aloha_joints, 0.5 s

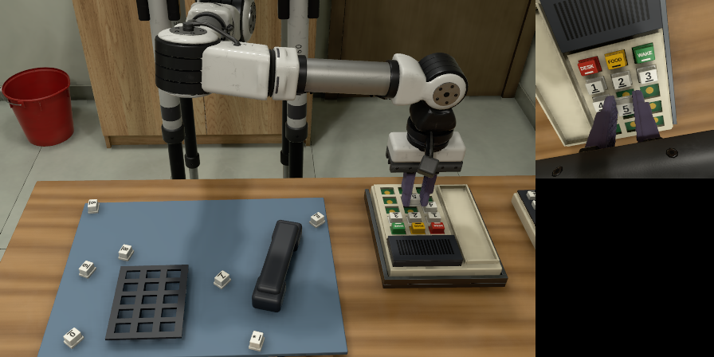R joints 12 104 -92 105 -76 85 92, 613 321 73, 0 0 -100, -1 -100 0, 19. Torso joints 573. Base. Camera 1336 57 725, -77 2 -64, 2 100 0
[0.213, 1.819, -1.600, 1.824, -1.335, 1.479, 1.610, 0.18, 0.573, 0.000, 0.000, 0.000]

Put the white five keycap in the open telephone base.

[0.209, 1.796, -1.633, 1.832, -1.366, 1.453, 1.616, 0.14, 0.573, 0.000, 0.000, 0.000]
